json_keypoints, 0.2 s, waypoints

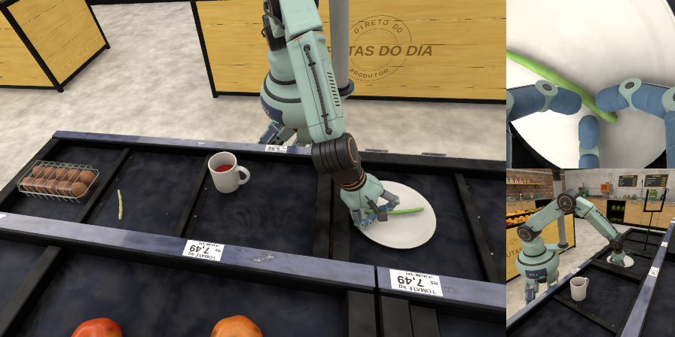R 130 594 16, -40 29 -87, 59 -64 -49, 16, tips 0 -17 131, 14 5 132, -15 7 132. Camera 553 787 657, -30 -59 -74, -83 55 -10
{"arm": {"points": [177.8, 559.3, 120.1, 119.0, 605.8, 24.6, 140.5, 582.4, 6.9], "thumb": [0.0, -17.0, 130.5], "index": [14.4, 5.3, 131.9], "middle": [-14.8, 6.9, 132.2]}}

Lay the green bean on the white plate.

{"arm": {"points": [177.9, 559.2, 120.0, 117.8, 607.1, 25.6, 141.8, 580.9, 5.8], "thumb": [0.0, -17.9, 131.5], "index": [17.0, 7.7, 131.9], "middle": [-17.0, 8.9, 132.2]}}
